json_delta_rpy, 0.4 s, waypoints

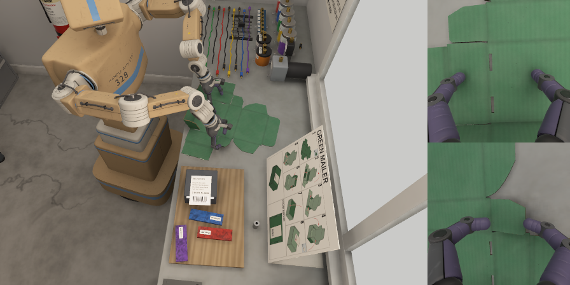R 578 -116 30, 34 21 -92, -7 -97 -24, 45, tips 0 -20 130, 0 42 134. L 491 78 18, 40 1 -92, 1 -100 0, 101, tips 0 58 145, 0 -60 146. Base. Camera 738 -817 1101, -15 52 -84, 95 30 2

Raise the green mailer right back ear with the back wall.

{"right": {"position": {"x": -7.3, "y": 20.1, "z": 3.0}, "rotation": {"roll": -13.9, "pitch": -0.6, "yaw": 4.0}, "grip": 0.23, "thumb": {"thumb_x": 0.0, "thumb_y": 1.3, "thumb_z": -1.9}, "index": {"index_x": 0.0, "index_y": -19.9, "index_z": -2.3}}, "left": {"position": {"x": -1.8, "y": 2.6, "z": -13.1}, "rotation": {"roll": 0.6, "pitch": 0.9, "yaw": -0.3}, "grip": 0.77, "thumb": {"thumb_x": 0.0, "thumb_y": -0.3, "thumb_z": 0.6}, "index": {"index_x": 0.0, "index_y": 3.6, "index_z": 0.5}}}
